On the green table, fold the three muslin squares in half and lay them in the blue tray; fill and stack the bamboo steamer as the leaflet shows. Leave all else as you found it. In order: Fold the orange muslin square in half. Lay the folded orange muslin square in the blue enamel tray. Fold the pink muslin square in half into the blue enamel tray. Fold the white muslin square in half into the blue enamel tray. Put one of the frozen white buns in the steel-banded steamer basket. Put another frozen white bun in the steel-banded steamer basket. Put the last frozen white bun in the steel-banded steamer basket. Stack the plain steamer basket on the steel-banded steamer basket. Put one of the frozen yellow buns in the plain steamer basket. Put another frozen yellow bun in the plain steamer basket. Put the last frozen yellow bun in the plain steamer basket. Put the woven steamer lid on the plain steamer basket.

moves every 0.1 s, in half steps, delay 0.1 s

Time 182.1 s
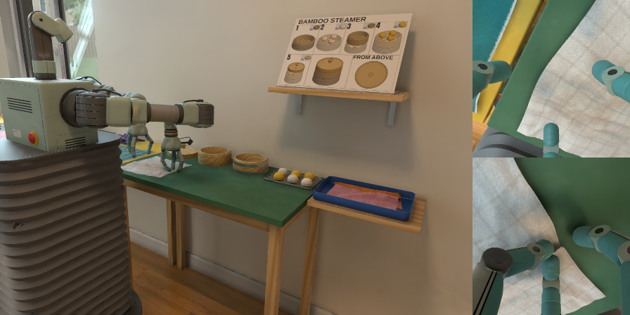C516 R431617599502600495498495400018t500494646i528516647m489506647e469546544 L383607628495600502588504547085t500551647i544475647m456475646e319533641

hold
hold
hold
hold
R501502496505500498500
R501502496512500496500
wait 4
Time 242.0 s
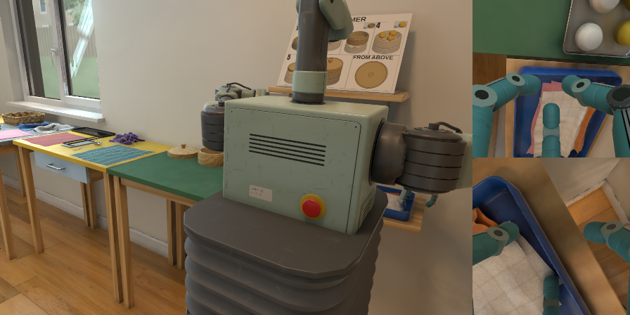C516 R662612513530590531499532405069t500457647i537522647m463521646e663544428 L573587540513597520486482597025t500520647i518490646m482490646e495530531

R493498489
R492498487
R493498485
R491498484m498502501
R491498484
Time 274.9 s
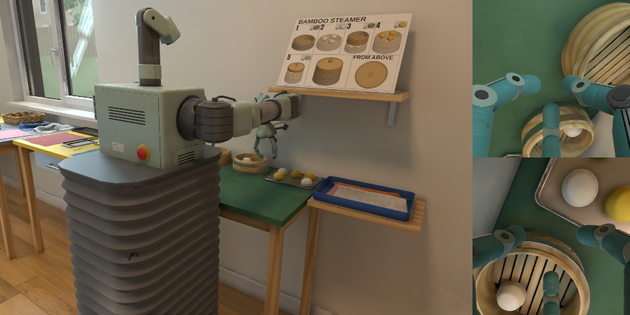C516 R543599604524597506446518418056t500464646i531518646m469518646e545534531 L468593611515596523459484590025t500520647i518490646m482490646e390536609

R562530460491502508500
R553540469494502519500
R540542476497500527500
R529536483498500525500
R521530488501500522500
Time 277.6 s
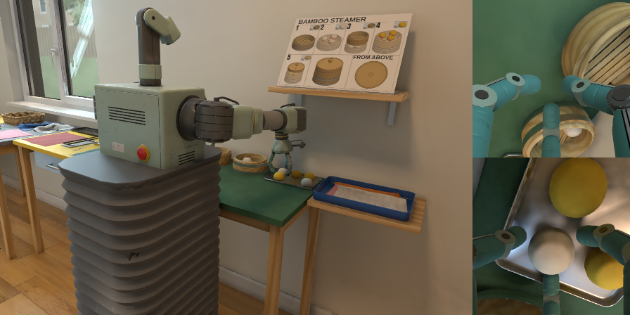C516 R557615596511599499444505418052t500466646i530517646m471517646e551545526 L468593611514596523459484590025t500520647i518490646m482490646e390536609

Rt500504500i496498500m504498500
Rt500504500i496498500m504498500
Rt500504500i496498500m504498500
Rt500501500i498499499m502499499
Rt500503499i495497498m505497498
R499498497
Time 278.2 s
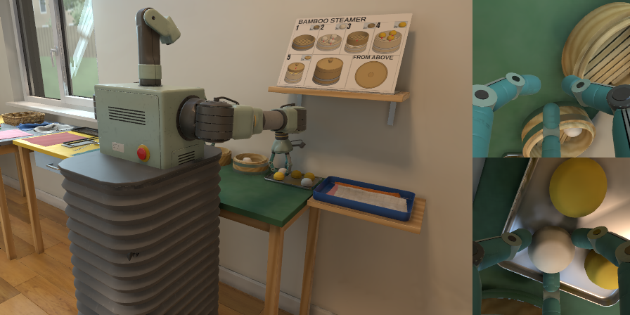C516 R557615596511599499444505418043t500470647i526515647m474515647e551545526 L468593611514596523459484590025t500520647i518490646m482490646e390536609

hold
hold
R497490497501500498500e494506504
R497480497499500496500
R497466497500500494500
R497454497499500489500
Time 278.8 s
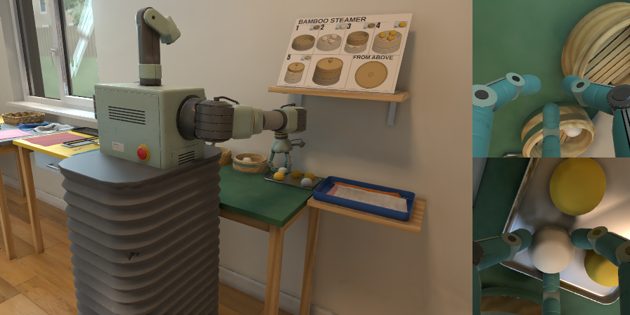C516 R557614596512599499444506418043t500471646i526515646m475515646e551545526 L468593611514596523459484590025t500520647i518490646m482490646e390536609

R489440501500500483500
R479434506500500477500
R464434513501500473500
R452440522501500473500
R444454527501498479500
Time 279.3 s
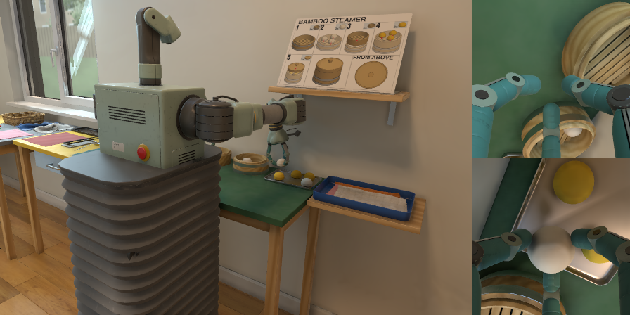C516 R554603597524597499445513418043t500471646i526515646m475515646e550538527 L468593611514596523459484590025t500520647i518490646m482490646e390536609

R437468536501498485500
R435482537500498494500
R431488540503498499500
R431492540
R431494540501496503500
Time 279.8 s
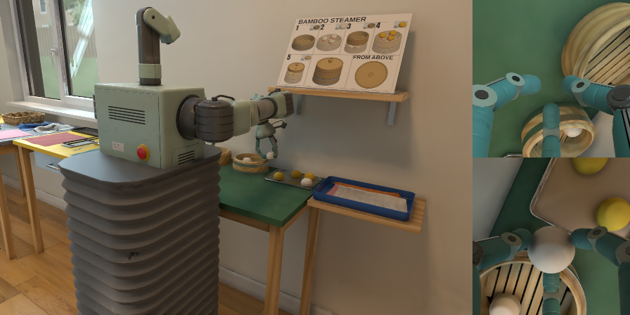C516 R542598605532595500447518417043t500471646i526515646m475515646e540533535 L468594611514596523459484590025t500520647i518490646m482490646e390536609

R431496540501496503500
R431498540501496503500
R437510536502498505500
R447524531502498505500
R464538519
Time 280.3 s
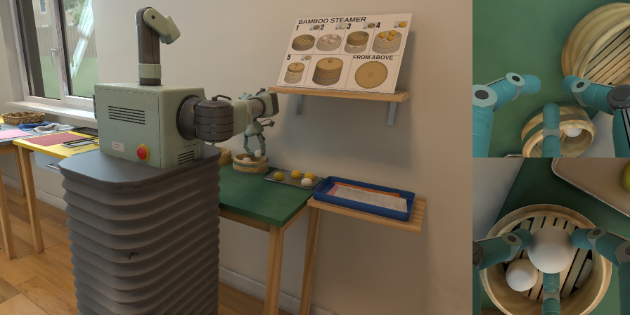C516 R529599613530595501448517416043t500471646i526515646m475515646e528534542 L468593611515596523459484590025t500520647i518490646m482490646e390536609

R480546508501498504500
R493542502
R499534497501500504500
R499526496501500503500
R499522496
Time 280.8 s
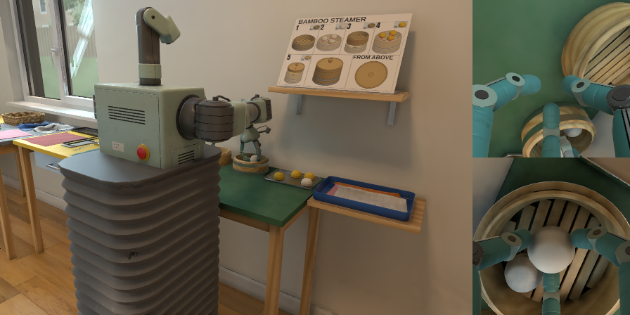C516 R525607615527596502448516416043t500471646i526515646m475515646e522540545 L468594611514596523459484590025t500520647i518490646m482490646e390536609

R499520496
R501516496
R501510496
R502506494
hold
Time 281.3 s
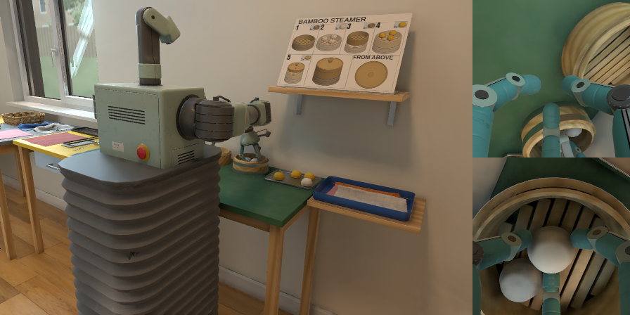C516 R525611615527596502448516416043t500471646i526515646m475515646e522543545 L468593611515596523459484590025t500520647i518490646m482490646e390536609

R499500496
hold
R499498496
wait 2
Ri497498499m503498499
Rt500501500i499499500m501499500
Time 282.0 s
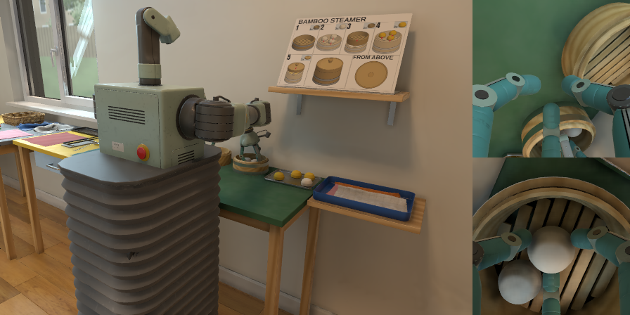C516 R525611615527596502448516416043t500471646i526515646m475515646e522543545 L468594611515596523459484590025t500520647i518490646m482490646e390536609

Rt500499500i501500500m499500500
Rt500498500i502501500m498501500
Rt500496500i503502500m497502500
Rt500496500i504502500m496502500
Rt500496500i503502500m497502500
hold
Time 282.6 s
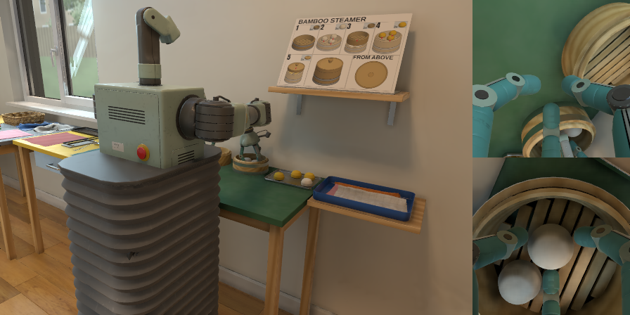C516 R525611615527596502448516416052t500466647i529517647m471517647e522543545 L468593611515596523459484590025t500520647i518490646m482490646e390536609

Ri501501500m499501500
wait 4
R500498494
hold
hold
hold
Rm508496500
Rm506497502
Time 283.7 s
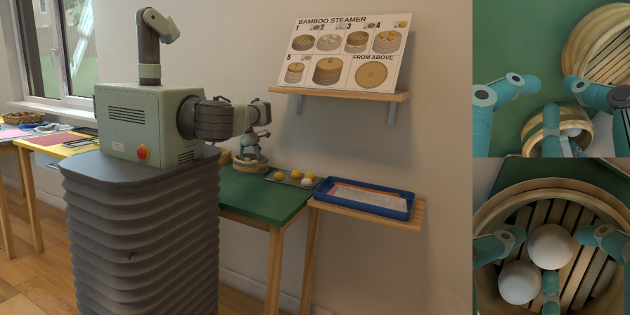C516 R525611615527596502448516416055t500464647i531518647m470517646e522543545 L468593611515596523459484590025t500520647i518490646m482490646e390536609

hold
Rm501499501
hold
Rm501499500
Rm502499501
hold
Rm502499501
